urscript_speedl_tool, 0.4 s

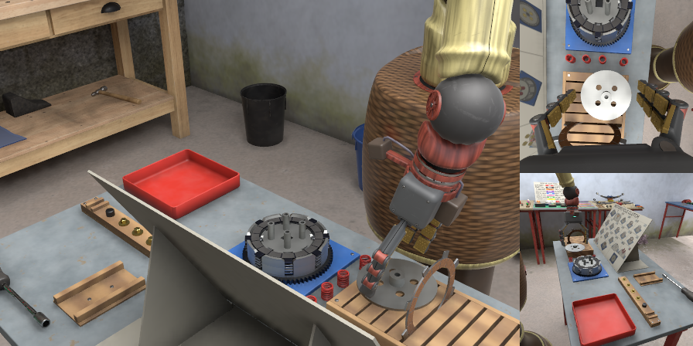R 170 551 703, -20 96 20, 63 -3 77, 121. Camera 620, -2 49 87, 100 3 0

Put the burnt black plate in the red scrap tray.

speedl(in_tool([0.024, 0.005, -0.083, 0.00, 0.00, 0.00]), a=5)
rq_move(20)
